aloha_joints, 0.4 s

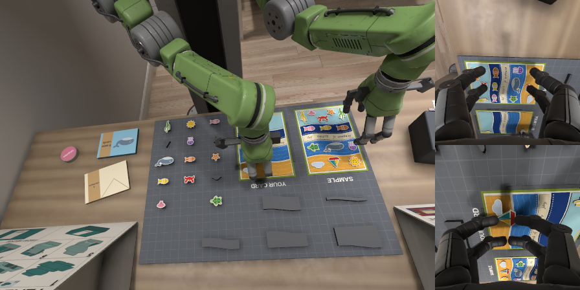R joints -39 15 45 40 142 121 -1, 478 150 832, -1 8 -100, -100 0 1, 23, tips 18 -21 131, 18 18 131, -18 8 127, -18 -9 127. L joints 31 -15 63 68 68 -158 -142, 423 403 880, 0 0 -100, 100 0 0, 76, tips 18 46 147, 18 -46 147, -18 -46 147, -18 46 147. Torso joints 691. Base. Camera 730 114 1415, -47 -11 -88, 3 99 -15
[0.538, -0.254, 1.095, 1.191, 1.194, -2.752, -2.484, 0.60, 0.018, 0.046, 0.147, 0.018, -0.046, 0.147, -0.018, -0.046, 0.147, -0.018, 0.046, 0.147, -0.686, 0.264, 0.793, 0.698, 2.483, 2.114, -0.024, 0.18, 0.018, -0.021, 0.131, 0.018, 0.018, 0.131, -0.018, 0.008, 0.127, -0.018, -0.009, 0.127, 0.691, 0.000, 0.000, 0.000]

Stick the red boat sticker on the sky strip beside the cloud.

[0.538, -0.256, 1.098, 1.191, 1.196, -2.753, -2.482, 0.61, 0.018, 0.046, 0.147, 0.018, -0.046, 0.147, -0.018, -0.047, 0.147, -0.018, 0.046, 0.147, -0.715, 0.425, 0.651, 0.623, 2.543, 2.010, 0.060, 0.06, 0.018, -0.015, 0.128, 0.018, 0.008, 0.127, -0.018, 0.008, 0.127, -0.018, -0.010, 0.127, 0.691, 0.000, 0.000, 0.000]
